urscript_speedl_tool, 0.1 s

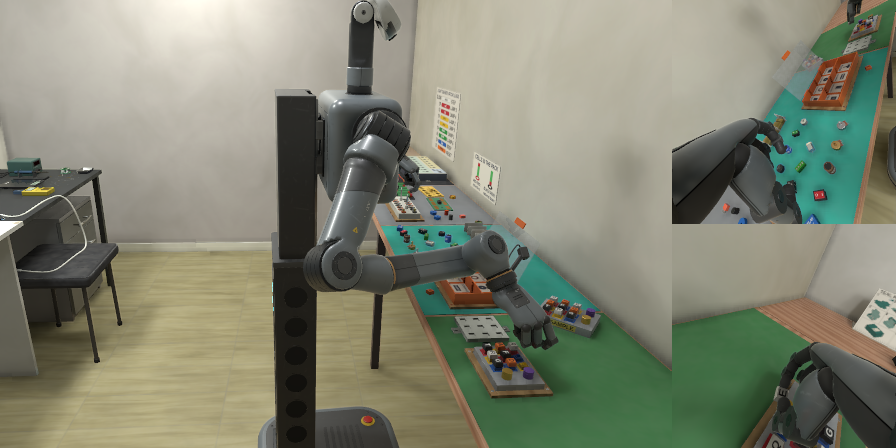R 430 579 894, 28 96 6, 32 -3 -95, 4, tips 17 31 107, 25 58 109, 6 45 65, -13 42 58. L 252 473 1681, 1 100 0, -87 1 49, 27, tips 17 -17 107, 27 -76 109, 6 -44 75, -13 -40 67. Base. Camera 644, 1 34 94, 100 -2 0

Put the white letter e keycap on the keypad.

speedl(in_tool([-0.095, 0.046, -0.001, -0.35, -0.05, 1.01]), a=5) # right
rq_move(255) # right
set_thumb([0.000, 0.000, 0.000]) # right
set_index([0.000, 0.000, 0.000]) # right
set_middle([0.000, 0.000, 0.000]) # right
set_ring([0.000, 0.000, 0.000]) # right
speedl(in_tool([0.000, 0.000, 0.000, 0.00, 0.00, 0.00]), a=5) # left
rq_move(184) # left
set_thumb([0.000, 0.000, 0.000]) # left
set_index([0.000, 0.000, 0.000]) # left
set_middle([0.000, 0.000, 0.000]) # left
set_ring([0.000, 0.000, 0.000]) # left
set_base([0.000, 0.000, 0.00])
